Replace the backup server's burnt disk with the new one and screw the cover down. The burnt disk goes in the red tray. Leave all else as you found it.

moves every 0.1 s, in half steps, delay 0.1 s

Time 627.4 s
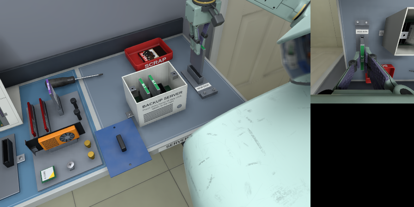C550 R530611408500600500409499458009e601581365

R476388478e458438494
R449424452e459448496
R423464426e463458498
R407492413e462464501
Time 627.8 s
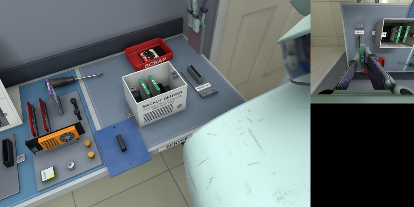C550 R521592399500600500409500458009e593570364

R406502411e459482517
R420526421e462506532
R434554436
R459586460
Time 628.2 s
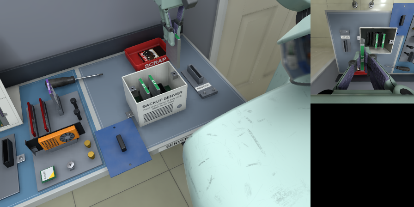C550 R504596383500600500410500457009e586569368

R483600485
R499594498
R501572502e515528509
R500548500e511516502
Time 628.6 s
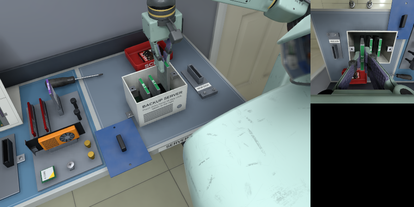C550 R502613381500600500409500458009e589576371

R500534500
R502520499
hold
hold
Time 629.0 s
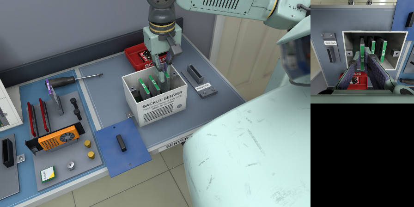C550 R502619381500600500409500458009e590578372

hold
hold
R500502500
R500506500
R501510502
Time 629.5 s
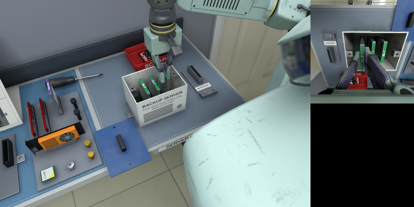C550 R502620381500600500409500458009e590578372

R501510502
R500510500
R500510500
R500512500
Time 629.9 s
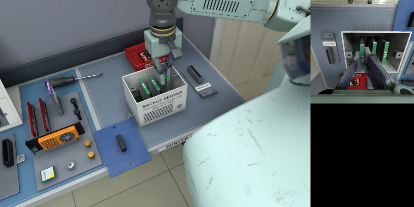C550 R502622381500600500409500457009e590579372

R500512500
R500510500
R500510500
R500512500
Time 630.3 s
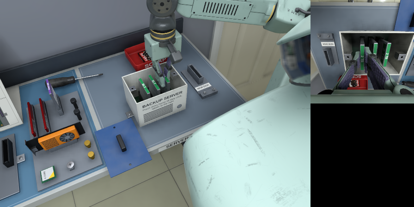C550 R502624381500600500409500458009e590580373

R500512500
R500510500
R500510500
R500510500
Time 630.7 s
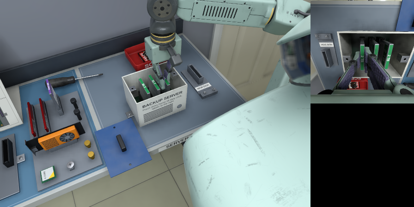C550 R502627381500600500409500458009e591581373

R500512500
R500514500
R500518500
R500498500
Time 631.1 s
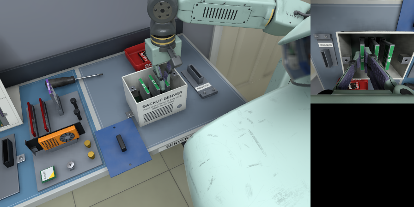C550 R502627381500600500409499458009e591582373

hold
hold
hold
hold
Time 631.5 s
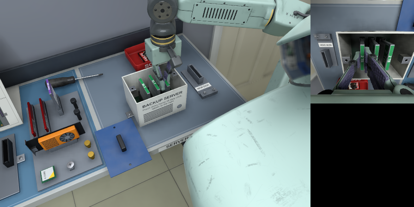C550 R502627381500600500409500458009e591582373

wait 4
R500500500
R500500500502500499510
R500500500502500499509
hold
hold
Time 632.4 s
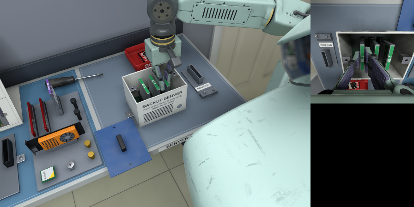C550 R502627381500600501409500458018e590581373

R500498500
R500482500
R500462500
R499440498
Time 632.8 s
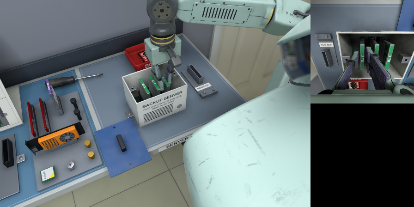C550 R502625381500600500409500458018e590580373

R493430490499500498524e482464490
R468442459e461472506
R443466425e440480522
R427488404e419500541
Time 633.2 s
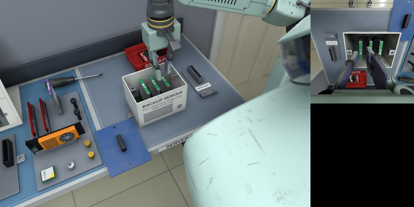C550 R498613376500600500409500458029e583575374

R425498401e411498539
R424504399e399504540
R425504401e390502534
R429512403e387508529
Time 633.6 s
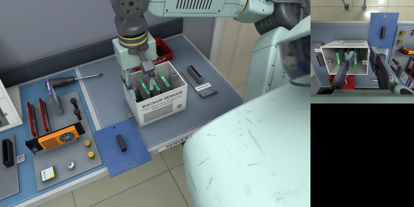C550 R483612355501600501409501458042e562575382

R433526410e386520527
R453558435e417532523
R475582469
R495580492
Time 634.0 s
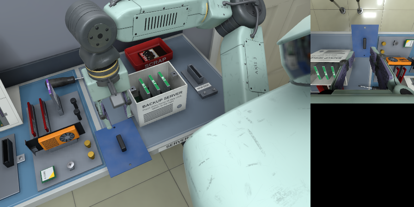C550 R471622339501600501409501458042e545579386

R499566498
R500546500
R500532500
R500518500
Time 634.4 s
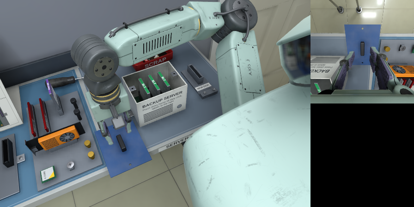C550 R471633339501600500409501458042e545584388

hold
hold
hold
R500514500
R501528502
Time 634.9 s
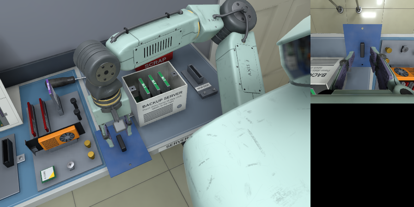C550 R471635339501600500409501458042e545585388

R501538502
R501538502
R500532500
R500524500501500502500
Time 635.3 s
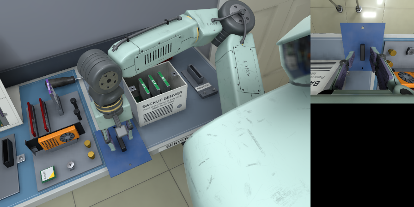C550 R471642339501600500409501458042e545588390

R500512500
R500506500
hold
hold
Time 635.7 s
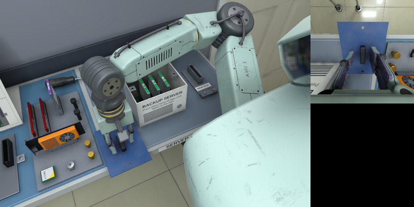C550 R471644339500600500409500458042e545589390

R500500500500500500460
R500500500500500500460
R500500500500500500460
R500500500500500500463
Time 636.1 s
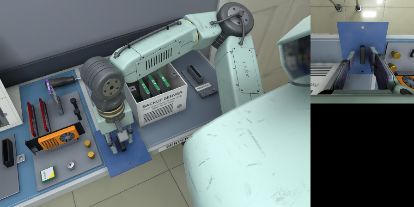C550 R471644339500600500409500458029e545589390

hold
hold
hold
hold
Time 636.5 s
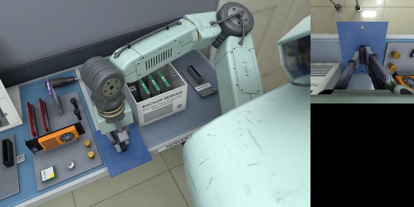C550 R471644339500600500409500458014e545589390

hold
hold
R500496500
R500484500
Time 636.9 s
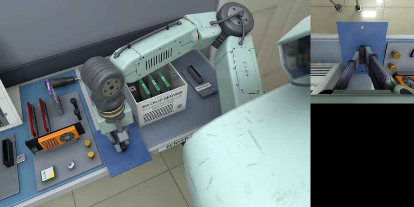C550 R471644339500600500409500458013e545589390

R500470500
R497450499e502474492
R497432499e501466487
R497406499e498460482
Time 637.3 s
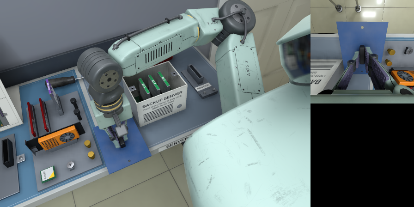C550 R470632339500600500409500458013e545584388

R498386501500498500500e497458481
R504378509500486500500e498464482
R513386523500470500500
R533428555499434498500
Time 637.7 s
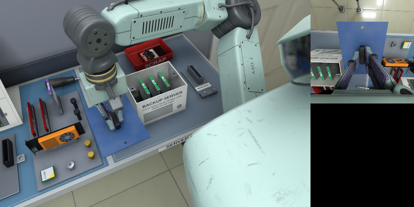C550 R471611341499600500414500449013e546578385

R552476583501404497500e526580536
R561504596502390499500e556574528
R559508593502394499500e583534506
R559506590502394499500e594510491
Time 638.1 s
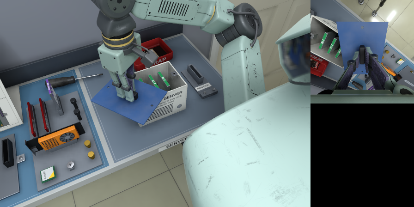C550 R482608358499600500467500406013e556590390

R559508593502394499500e594504483
R552510583500406500500e580508483
R543514565502424499500e562510485
R527522542502450499500e546504486
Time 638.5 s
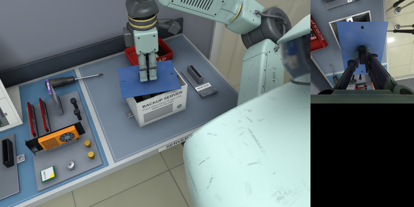C550 R494611376500600500537500407013e572592387

R513528520503474501500e535492484
R503522505e523488487
R500510500500498500500e510492493
hold
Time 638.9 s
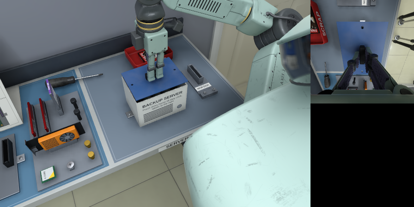C550 R495614378500600500543500410013e577590385

hold
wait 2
R500502500e504492495
R500506500e509486492
R500510500e514484488
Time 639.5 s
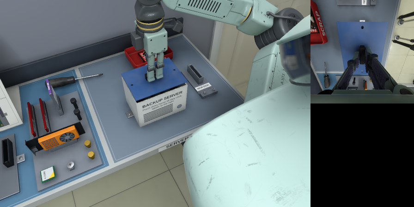C550 R495615378500600500543500410013e578589384

R500510500e511488491
R500510500e507492493
R500506500
R500504500
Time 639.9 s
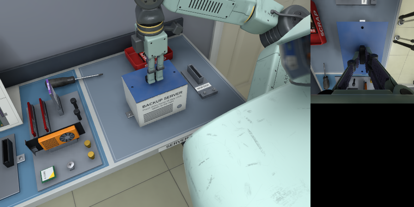C550 R494617378500600500543500410013e579587382

hold
hold
R500502500500500500520
hold
hold
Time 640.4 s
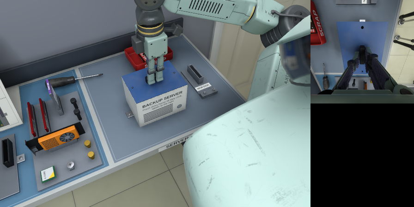C550 R494617378500600500543500410017e579588382

hold
hold
hold
R500496500
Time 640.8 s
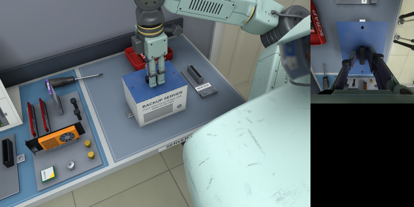C550 R494617378500600500543500410034e579588382

R500480500
R504462499500496500500e497478492
R523454502500478500500e517470479
R549460506500456500500e541482471
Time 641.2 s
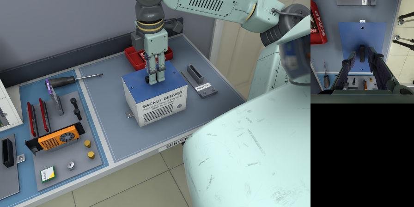C550 R495612378500600500545500411034e580584380

R585476513500438500500e576494455
R611492520500426500484e603500435
R627500522500420500500e614500415
R623510520500416500500e604504410
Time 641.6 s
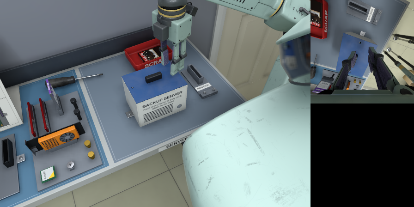C550 R517608381499600500584501445027e599584368

R610538519501406497500e593508408
R589570516501400497500e578514415
R554596510499406498500e554534450
R524608503500416500500e534540475
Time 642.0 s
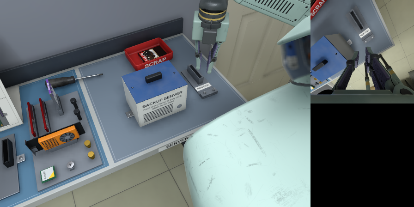C550 R535618384500600500600500500018e615587352

R507602500500434500500e522544493
R503578501502456499500e512542504
R500556500502476499500e507534507
R500542500
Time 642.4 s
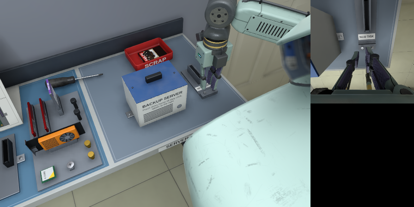C550 R536638384500600500591500542018e619596352

R500530500
R500520500
R500510500
R500504500
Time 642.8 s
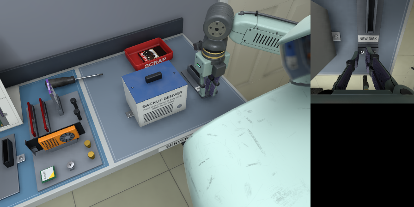C550 R536643384500600500591500542018e619599352

hold
hold
R500502500
R500504500498500501482
hold
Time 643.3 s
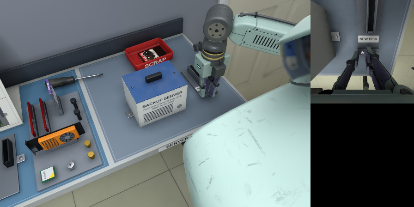C550 R536643384500600500591500542018e619599352

hold
hold
hold
hold
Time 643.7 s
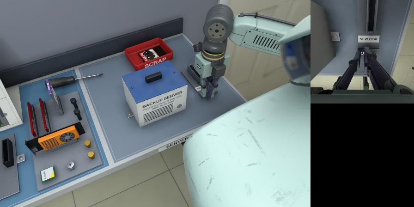C550 R536643384500600500591501542008e619599352

hold
hold
R500498500
R500486500
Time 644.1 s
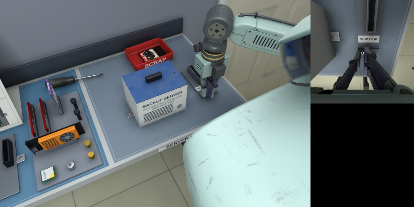C550 R536643384500600500591501542008e619599352

R500472500
R500456500500496500500e493474497
R500440500500492500500
R503418501500482500500e488446489
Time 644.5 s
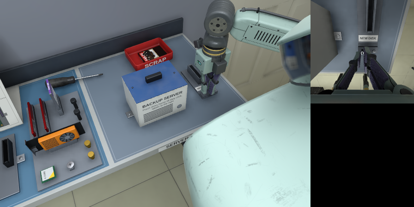C550 R536637384500600500590500544007e618595352

R500398500500472500500e481434489
R486388497500462500500e471436503
R466392491500456500500e457450526
R432424485500454500500e439470559
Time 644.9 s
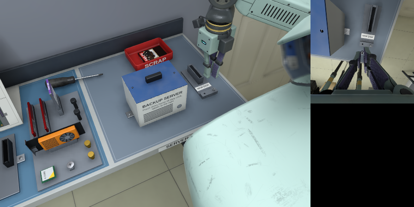C550 R535616384499600500578501562007e613583353

R403460475499456498500e423478577
R382486470499458498500e410476578
R379496469500462500500e407472566
R378500468501462502500e401484568
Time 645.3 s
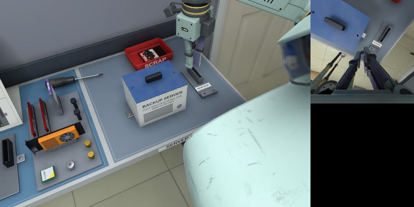C550 R515608379501600499556500583007e595578367

R379502469499462503500e392492566
R385502470499464503500e388510566
R397504474499468503500e391520560
R417512480501472502500
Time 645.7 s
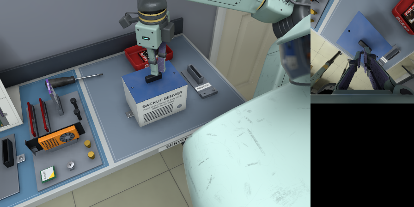C550 R491607373501600500533500594007e573578380

R444520487501476502500
R470526491501482502500
R489526498498488501500
R497518499
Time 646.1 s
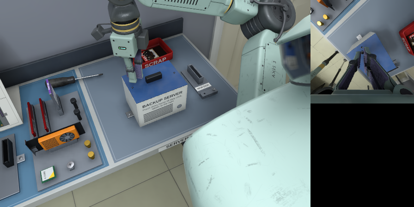C550 R481612370500600500518500598007e565581385

R498508501500498500500
hold
hold
hold
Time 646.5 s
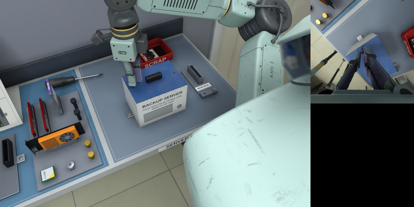C550 R481613370500600500516500599007e564582385

R501502502
R501508502
R500512500e506500498
R500512500
R500510500
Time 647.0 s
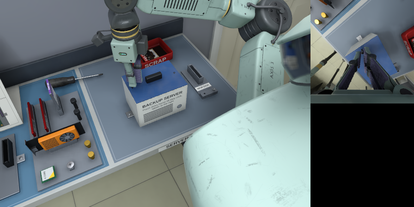C550 R481615370500600500516500599007e565582385

R500508500
R500508500
R500506500
R500506500
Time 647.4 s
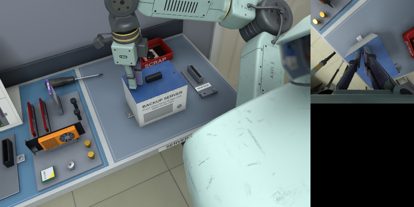C550 R481617370500600500516500599007e565583385

R500506500
R500506500
hold
R500500500
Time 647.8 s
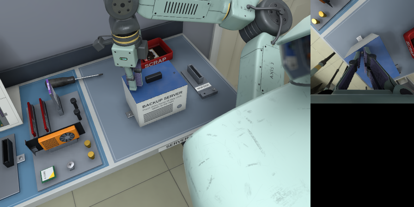C550 R481618370500600500516500599007e565584386

hold
hold
hold
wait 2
R502500499500540500500
